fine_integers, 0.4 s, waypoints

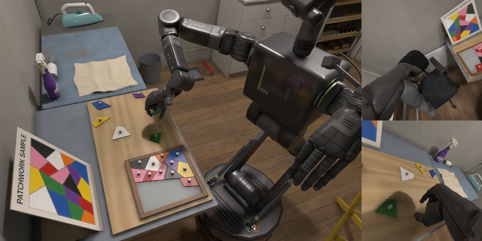R 402 -309 74, 0 0 -100, 59 -81 0, 15, tips 15 26 124, 15 68 126, 7 43 74, -10 41 66, -21 39 59. L 389 281 396, 0 0 -100, -100 0 0, 96, tips 15 12 123, 21 -106 124, 4 -106 125, -13 -107 122, -28 -104 102. Camera 810 354 819, -45 -55 -71, -80 60 5
40216,-30910,7409,-29836,-9770,-62,1539,1522,2553,12430,1492,6844,12554,668,4339,7427,-1015,4051,6566,-2144,3880,5930,38880,28073,39579,-22226,22183,14,9600,1506,1198,12309,2108,-10566,12423,398,-10620,12530,-1253,-10689,12155,-2814,-10438,10221

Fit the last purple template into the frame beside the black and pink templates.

36828,-47798,7148,-31110,-4368,-44,1568,1518,2484,12437,1490,6844,12541,663,4350,7449,-1017,4049,6571,-2080,3909,5910,38828,27989,39696,-22218,22183,2,9600,1506,1198,12309,2108,-10566,12423,398,-10620,12529,-1253,-10689,12155,-2814,-10438,10221
